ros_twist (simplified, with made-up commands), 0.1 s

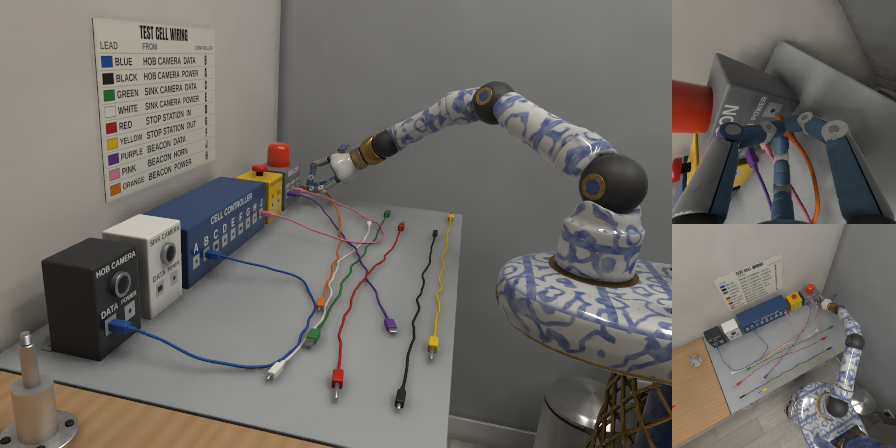R 747 -363 51, 82 3 -57, -57 -2 -82, 3, tips 0 -6 141, 10 2 142, -11 3 142. Base. Camera 313 1050 433, 23 -92 -32, -96 -26 7

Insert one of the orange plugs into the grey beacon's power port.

twist: {linear: {x: 0.022, y: 0.004, z: 0.000}, angular: {x: 0.02, y: 0.04, z: 0.00}}
gripper: {position: 0.018}
thumb: {thumb_x: 0.000, thumb_y: 0.000, thumb_z: 0.000}
index: {index_x: 0.000, index_y: 0.000, index_z: 0.000}
middle: {middle_x: 0.000, middle_y: 0.000, middle_z: 0.000}
cmd_vel: {linear: {x: 0.000, y: 0.000}, angular: {z: 0.00}}
